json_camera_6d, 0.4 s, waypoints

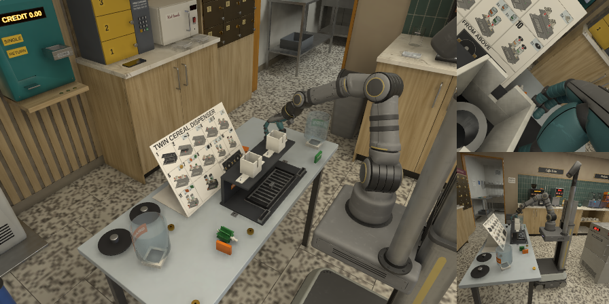R 193 -72 1369, 1 82 57, -81 -32 49, 49, tips 15 7 104, 21 69 105, 6 69 105. Base. Camera 887, -1 -82 -57
{"arm": {"position": [0.193, -0.072, 1.369], "rotation": [-0.583, 0.469, -0.663, -0.812, -0.323, 0.486], "gripper": 0.049, "thumb": [0.015, 0.007, 0.104], "index": [0.021, 0.069, 0.105], "middle": [0.006, 0.069, 0.105]}, "base": [0.000, 0.000, 0.000]}

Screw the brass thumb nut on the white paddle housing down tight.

{"arm": {"position": [0.203, -0.062, 1.356], "rotation": [-0.582, 0.471, -0.663, -0.813, -0.325, 0.483], "gripper": 0.047, "thumb": [0.013, 0.010, 0.104], "index": [0.021, 0.068, 0.105], "middle": [0.006, 0.069, 0.105]}, "base": [0.000, 0.000, 0.000]}
